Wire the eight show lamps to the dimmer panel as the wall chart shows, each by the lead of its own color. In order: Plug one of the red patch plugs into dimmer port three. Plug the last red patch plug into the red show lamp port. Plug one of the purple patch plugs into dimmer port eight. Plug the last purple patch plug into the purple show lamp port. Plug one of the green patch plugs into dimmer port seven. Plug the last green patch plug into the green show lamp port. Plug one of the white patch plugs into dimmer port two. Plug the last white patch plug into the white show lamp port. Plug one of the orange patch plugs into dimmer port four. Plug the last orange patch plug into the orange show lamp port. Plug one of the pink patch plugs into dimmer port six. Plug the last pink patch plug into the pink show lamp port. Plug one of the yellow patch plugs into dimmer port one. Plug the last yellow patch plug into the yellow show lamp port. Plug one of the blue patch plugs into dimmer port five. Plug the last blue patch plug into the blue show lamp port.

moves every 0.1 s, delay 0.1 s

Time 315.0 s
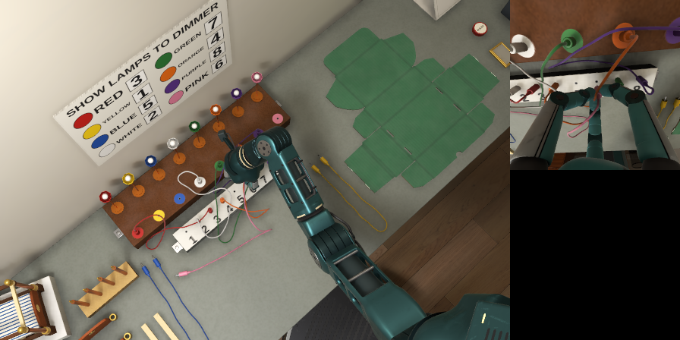C573 R491839349501600498599499510004t500493651i514508652m494503651e540792296

hold
hold
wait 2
R498503499
R497506498
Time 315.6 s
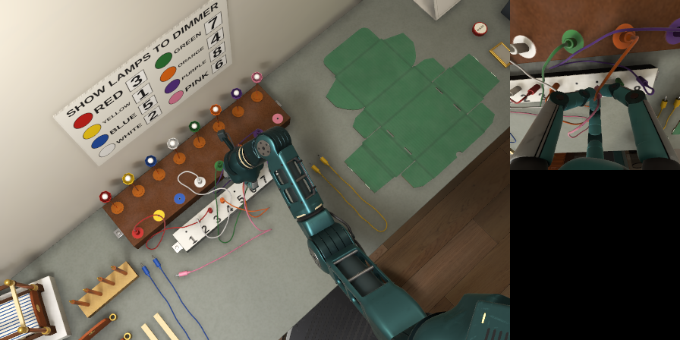C573 R491839349501600498599499510004t500493651i514508652m494503651e540792296

R497507498
R500506500
R505504501
R511502502
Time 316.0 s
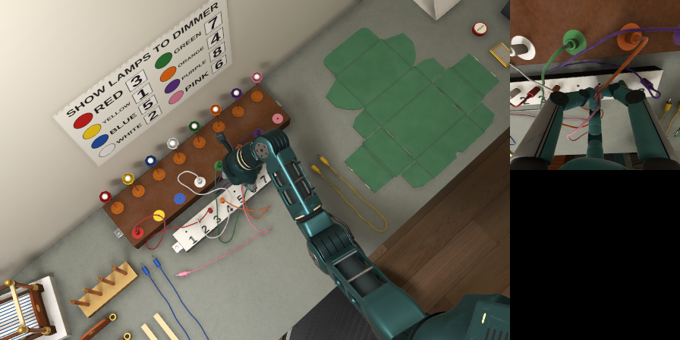C573 R490841349501600498599499510004t500493651i514508652m494503651e540792295

R513500502
R513500502
R508499502
R503497501
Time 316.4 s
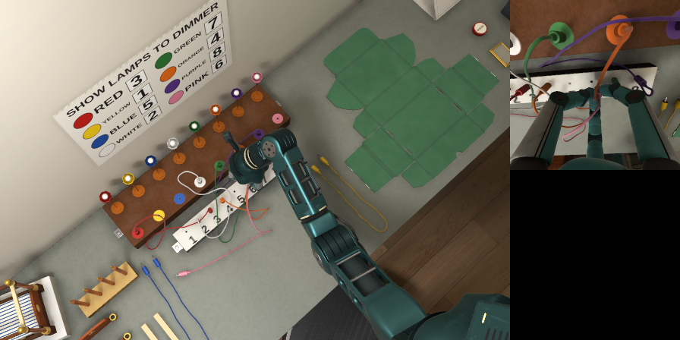C573 R495841349501600498599499510004t500493651i514508652m494503651e543793295

R497494500
R493492499
R489493498
R489496497
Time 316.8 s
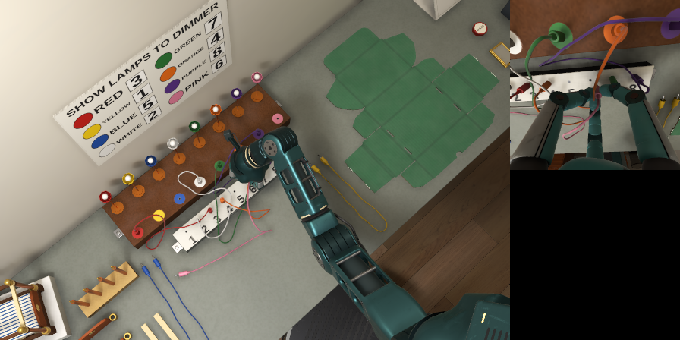C573 R494840350501600498599499510004t500493651i514508652m494503651e542793295

R492499498
hold
hold
hold
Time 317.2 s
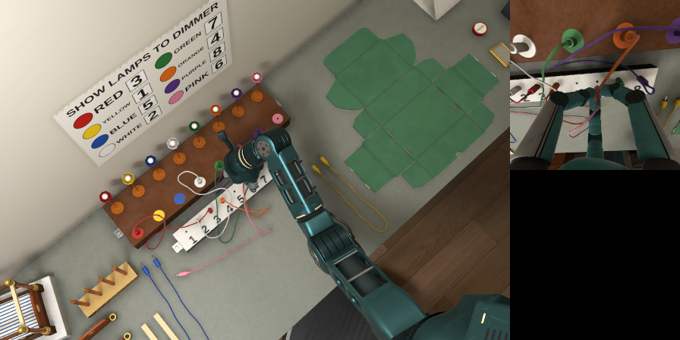C573 R491839349501600498599499510004t500493651i514508652m494503651e540792296

hold
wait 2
R499504501
R499508502
R499507502
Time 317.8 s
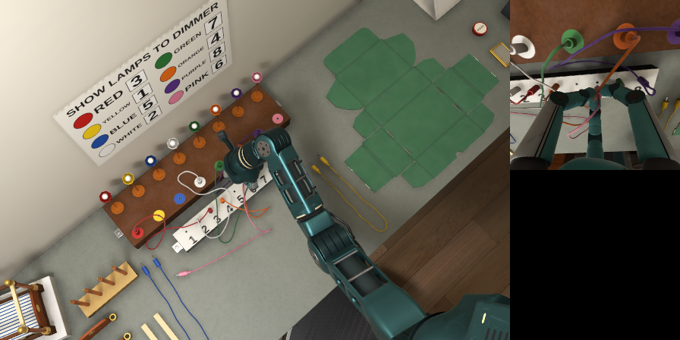C573 R491840349501600497599499510004t500493651i514508652m494503651e540792296

R500505500
R501503499
R502503498
R501502498
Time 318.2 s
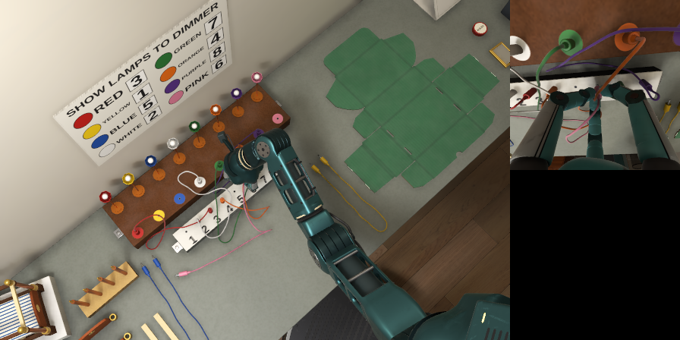C573 R491842349501600498599499510004t500493651i514508652m494503651e540792295

R501503498
R500503499
R500503500
R500503500
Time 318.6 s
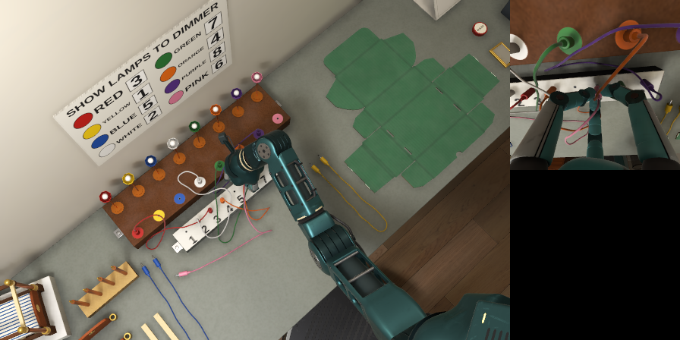C573 R491843349501600498599499510004t500493651i514508652m494503651e541793295

R500504500t500523485i467481475m529483474
Rt500525482i464479470m532481470
Rt500528479i461478466m535480465
hold
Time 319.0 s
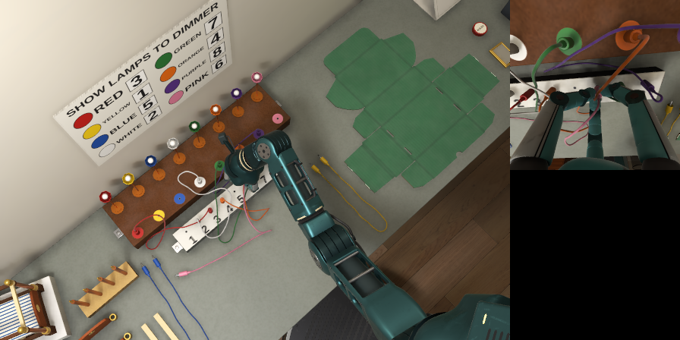C573 R491843349501600498599499510004t500493651i514508652m494503651e541792295

hold
R500505500
R500508500
R500510500
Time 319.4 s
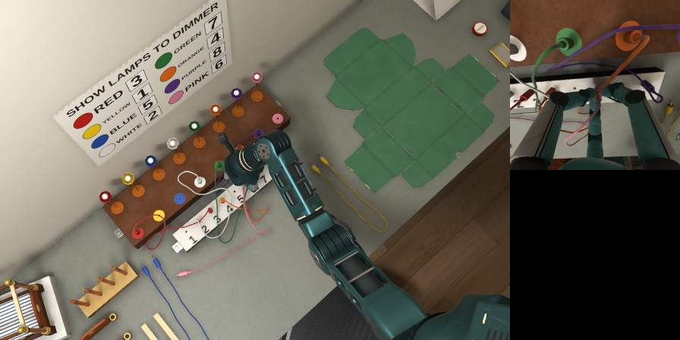C573 R491844349501600498599499510003t500493650i514508652m495503651e541792295

R500511500
R501514500
R501516500
hold
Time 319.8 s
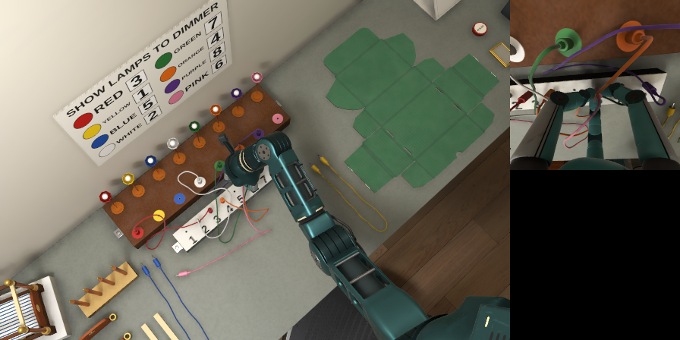C573 R491845349500600499599500510003t500493650i514508652m495503650e541792295

hold
R501510500
R501507500
R500504500
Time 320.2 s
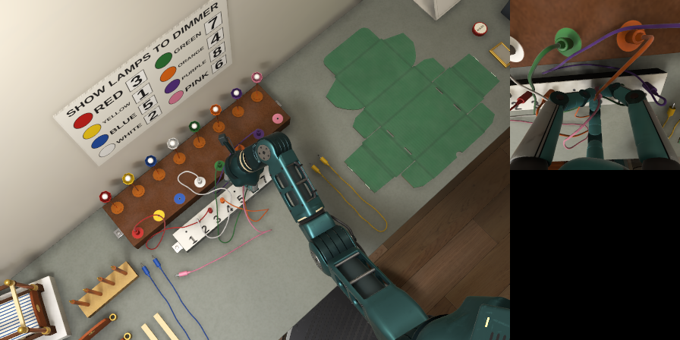C573 R491845349501600499599500510003t500493650i514508652m495503650e541792295

R501502500
R501502500
hold
hold
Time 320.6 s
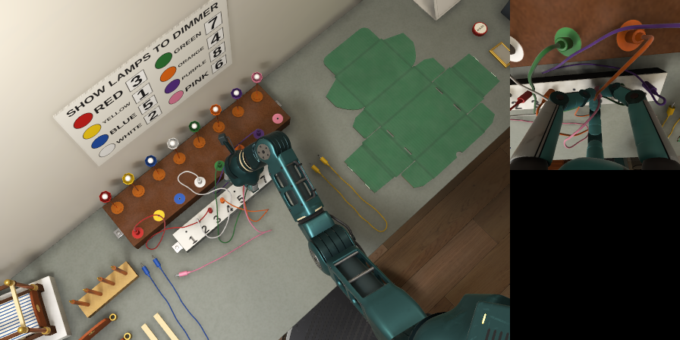C573 R491845349501600498599499510003t500493650i514508652m495503650e541793295

R500501501t500524483i464479470m531482471
R500500501t500511492i477487485m516490486
Rt500495500i494497497m497502499
Rt500489502i501501500m490506502
R501497501498500502500t500488503i502501500m489506502
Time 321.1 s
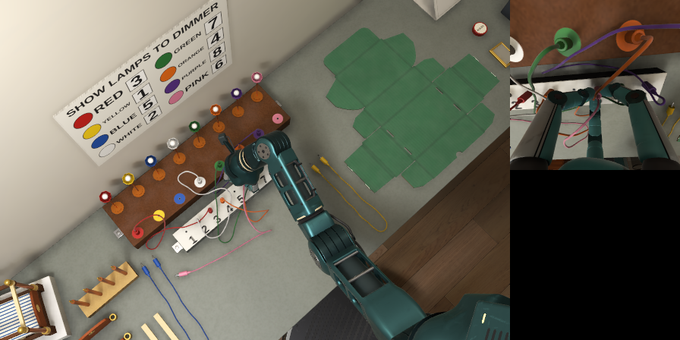C573 R491844349501600498599499510007t500490650i514508652m492504650e541792295

R502494502497500503500t500490503m490506503
R502492504496500503500t500497501m496502501
R502492504496500503500t500501500m499500500
Rm502499499
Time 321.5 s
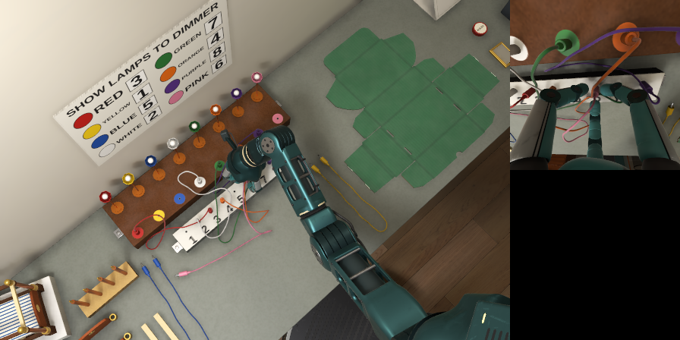C573 R492842350498600493599503510023t500480653i516509652m482510653e541791297

R500498500
hold
Rt500506499i496498500m504498500
hold
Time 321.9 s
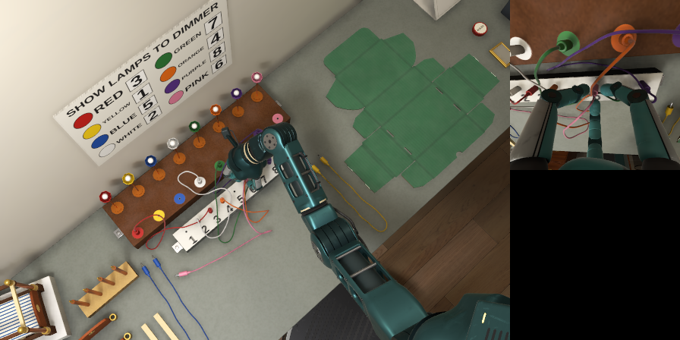C573 R492841350497600492599504510021t500482653i516509652m484509652e542790298

Rt500505500i496498500m504498500
Rt500504500i496498500m504498500
Rt500504500i496498500m504498500
Rt500505500i496498500m504498500
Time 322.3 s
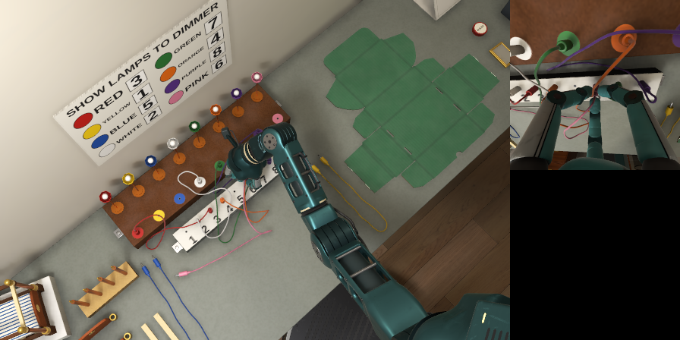C573 R492841350497600492599504510009t500488652i512507652m489507652e542790298

Rt500505500i496497500m504498500
Rt500501500i496497500m505497500
Rt500499500i500500499
Rt500508496i491495495m509495495
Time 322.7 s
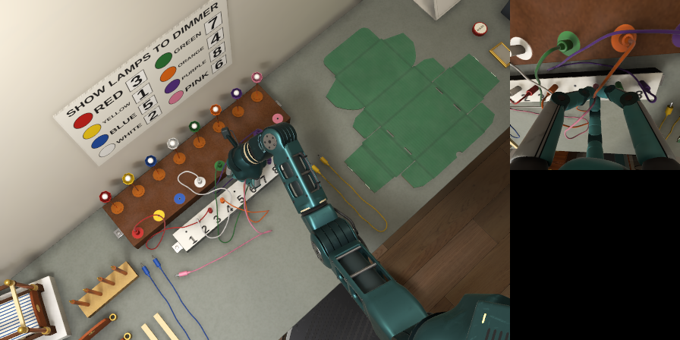C573 R492841350496600492599504510004t500490653i509505654m491505654e542790298

R500502500
R500505500
R500507500
R500509500
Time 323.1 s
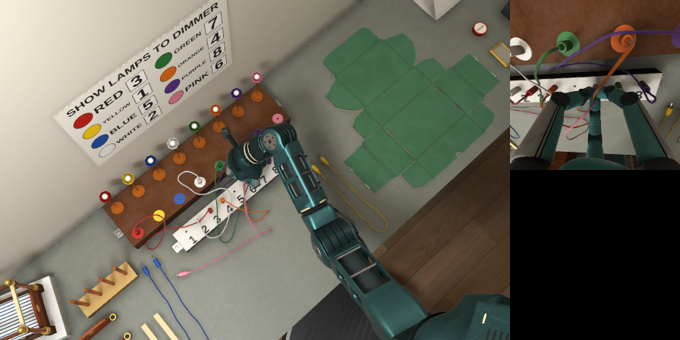C573 R492841351496600492599504510002t500491653i508505652m492505653e542790298

R500511499
R500514499
R500514499
R500513499
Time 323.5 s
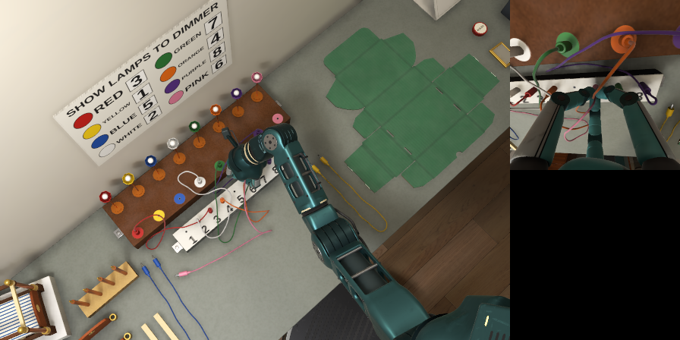C573 R492842351496600493599505510001t500492653i508504652m492505653e542790298

R500508499
R500505499
R500502500
R500499500
R500497500
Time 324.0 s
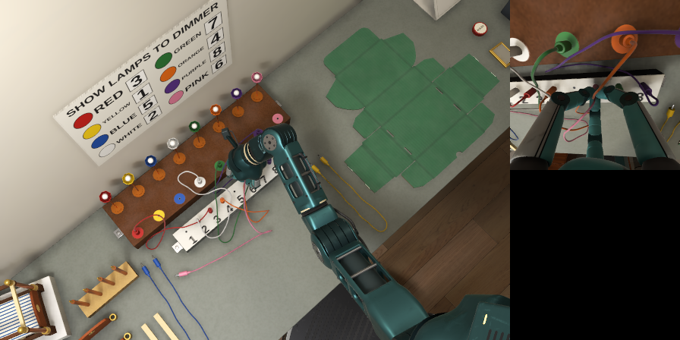C573 R492842351496600492599504510001t500491653i508504652m492505653e542790298

hold
Rt500508496i491495495m510494494
Rt500509496m511494494
Rt500510495i489494494m512493493
Rt500511495i488493493m513493492
Rt500512494i487493492m514492491
R500497500t500513493i486492491m515491490
Ri485491490m516491489
Rt500514492i484491489m517490488
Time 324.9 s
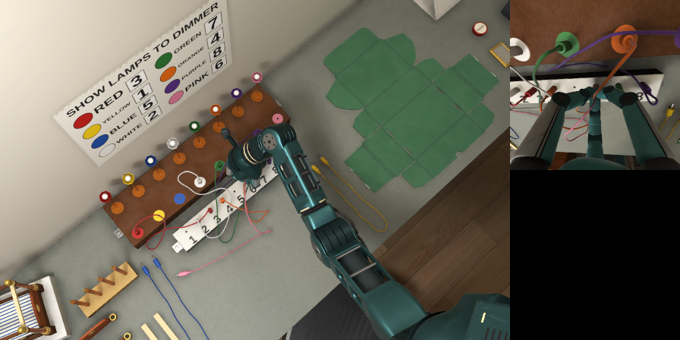C573 R492842351497600492599504510001t500492653i507504652m492505653e542790298

hold
Rt500516491i482490488m519489487
hold
Rt500510494i488493492m513493491
Rt500498498i500500497m501499497
Rt500490500i508504500m493504500
Rt500489500i509505501m492505500
Rt500490501i509505502m492505501
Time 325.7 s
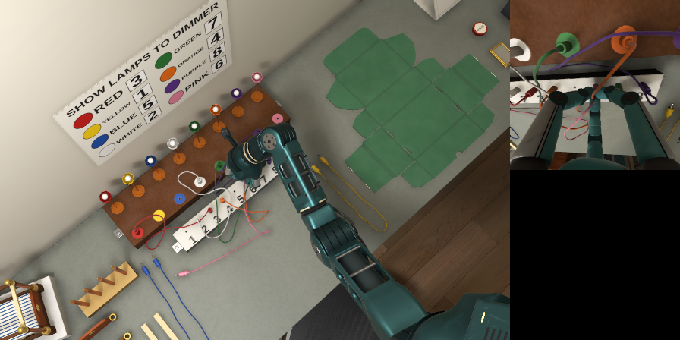C573 R492841351496600492599504510004t500489652i508505651m490506652e542790298

R501501499t500497500i504502501m496502500
hold
hold
R500497500t500501500
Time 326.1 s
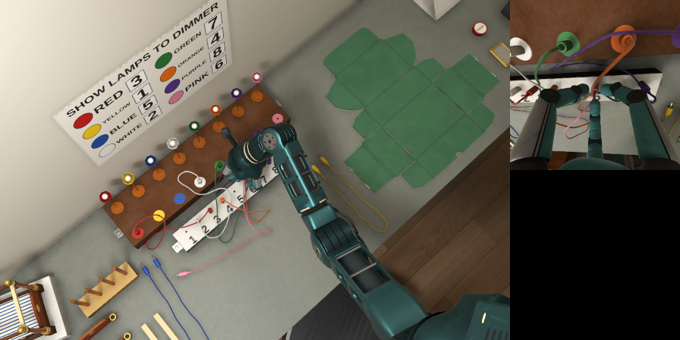C573 R492841351496600492599504510021t500481652i516509653m484509652e542790298

R500493500
R500486501
R500479499
R496466491502498501500
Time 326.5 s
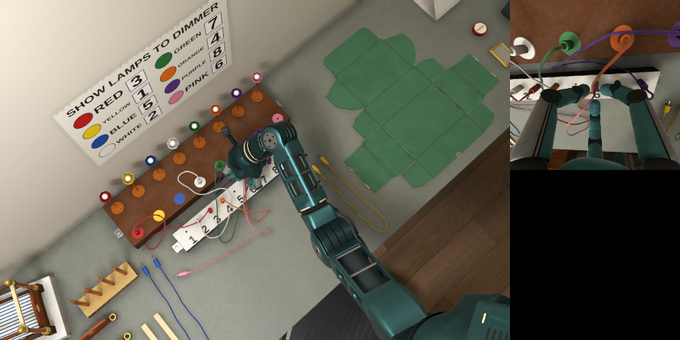C573 R492838351496600492599504510021t500482652i516509653m484509652e542789299

R490457481505495502500
R484463470511486503500
R480476463515476503500
R479489462516470503500
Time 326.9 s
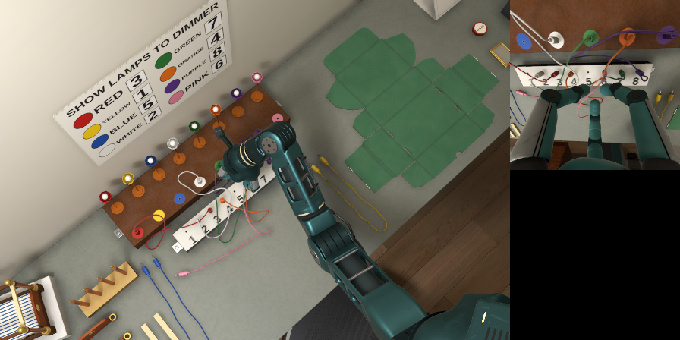C573 R488823344494600500598506519020t500482652i516509653m484509652e540792295

R481497465516469503500
R484502468516469504500
R486505471516468505500
R486509474515468506500
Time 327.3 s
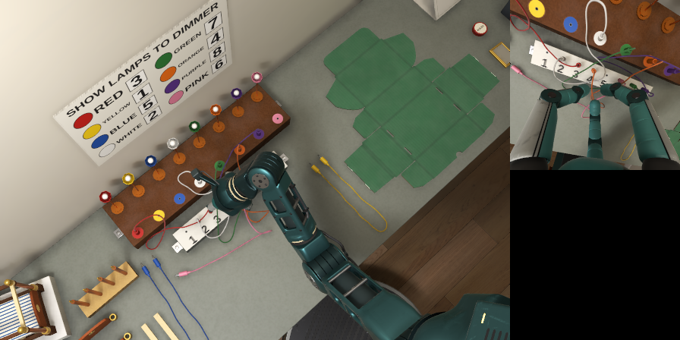C573 R480821330485597520581501559020t500482652i516509653m484509652e538799284

R486513476514468507500
R487517478513469507500
R487520480513468508500
R486520479513468509500
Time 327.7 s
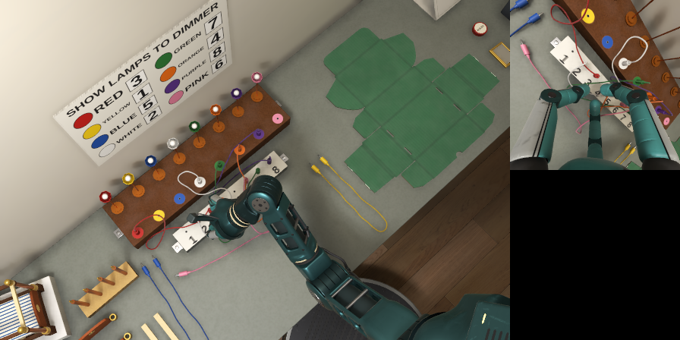C573 R474825320465589528547491588020t500482652i516509653m484509652e541805276

R486519476513468509500
R487518472512468510500
R487517469511468511500
R489516465510468511500
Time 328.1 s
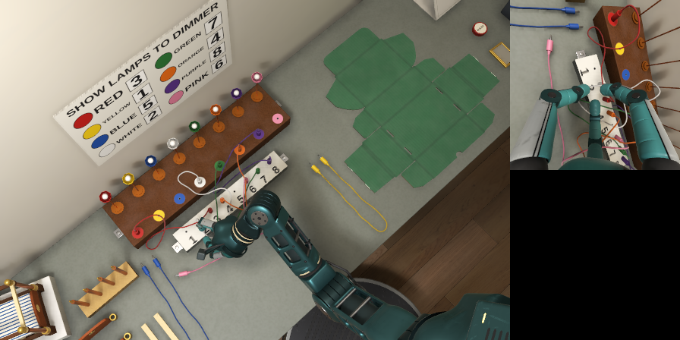C573 R468833310442578522506477597020t500482652i516509653m484509652e545809270

R491515462508468511500
R494515465506473510500
R496516472504479507500
R498514483502488503500
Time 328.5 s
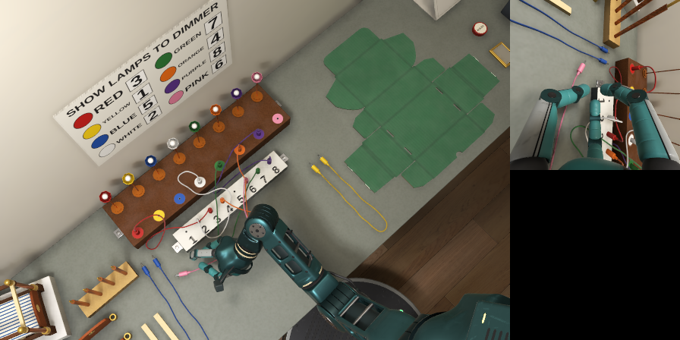C573 R464839295425566501469464588020t500482652i516509653m484509652e547811265

R499511492500495501500
R500506497499499500500
hold
hold
